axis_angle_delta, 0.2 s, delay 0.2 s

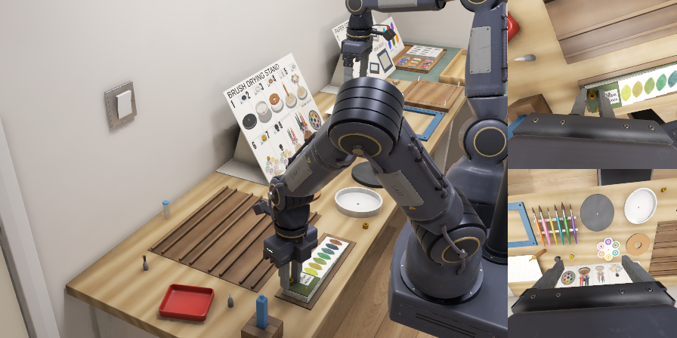R 441 -335 271, 0 0 -100, 0 100 0, 110. L 338 270 35, 0 0 -100, -35 -94 0, 21. Camera -48 1055 790, 45 -75 -48, -86 -51 -2

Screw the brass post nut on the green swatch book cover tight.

right position: 0.0 0.0 0.0
left position: 0.0 0.1 0.0; rotation: 0.00 0.00 1.00 41.0
